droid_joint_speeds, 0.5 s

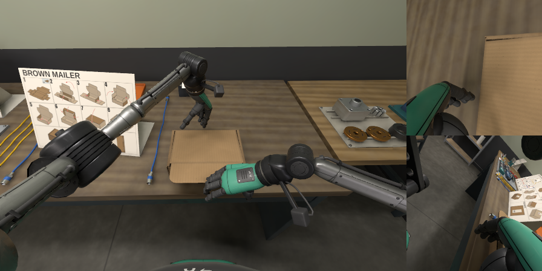R joints 28 61 -55 130 77 -51 -40, 294 -71 75, 9 11 -99, -1 99 11, 96, tips 15 -12 123, 21 106 124, 4 106 126, -12 106 122, -28 105 102. L joints 63 4 -51 59 44 -94 -8, 544 32 114, -30 40 -87, -61 62 50, 96, tips 15 12 123, 21 -101 126, 4 -106 125, -13 -106 121, -28 -104 102. Torso joints 353. Base. Head 0 46. Camera 95 -1 550, 67 0 -74, 0 -100 0

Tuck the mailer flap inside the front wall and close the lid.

[-0.09, -0.13, -0.18, -0.03, -0.86, 0.04, 0.18, 0.00, 0.000, 0.000, 0.000, 0.000, 0.000, 0.000, 0.000, 0.000, 0.000, -0.002, 0.001, 0.001, 0.000, 0.000, 0.000, -0.01, -0.05, -0.03, -0.06, -0.01, -0.07, 0.05, 0.00, 0.000, 0.000, 0.000, 0.000, 0.000, 0.000, 0.000, 0.000, 0.000, 0.000, 0.000, 0.000, 0.000, 0.000, 0.000, 0.000, 0.000, 0.000, 0.000, 0.00, 0.00]
